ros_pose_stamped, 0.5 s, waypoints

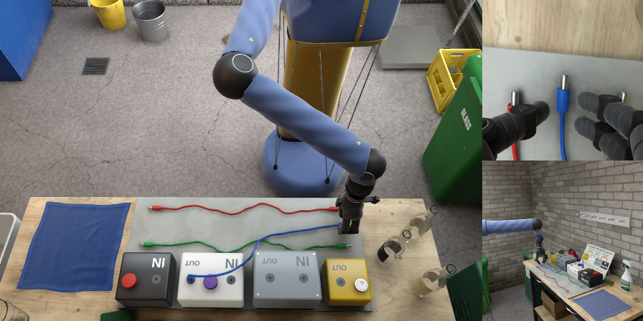R 806 -45 60, 3 2 -100, 100 0 3, 28, tips 0 -26 177, 15 24 178, -15 24 178. Base. Camera 1317 -385 1283, -53 -1 -85, 2 100 -2
pose: {position: {x: 0.8057, y: -0.0448, z: 0.0603}, orientation: {x: 0.708, y: 0.706, z: 0.018, w: 0.004}}
gripper: {position: 0.0278}
thumb: {thumb_x: 0.0000, thumb_y: -0.0258, thumb_z: 0.1765}
index: {index_x: 0.0152, index_y: 0.0245, index_z: 0.1779}
middle: {middle_x: -0.0152, middle_y: 0.0244, middle_z: 0.1782}
base: {forward: 0.0000, left: 0.0000, turn_left: 0.000}

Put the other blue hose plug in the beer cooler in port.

pose: {position: {x: 0.8057, y: -0.0457, z: 0.0361}, orientation: {x: 0.707, y: 0.707, z: 0.019, w: 0.004}}
gripper: {position: 0.0285}
thumb: {thumb_x: 0.0000, thumb_y: -0.0264, thumb_z: 0.1761}
index: {index_x: 0.0152, index_y: 0.0249, index_z: 0.1780}
middle: {middle_x: -0.0152, middle_y: 0.0244, middle_z: 0.1787}
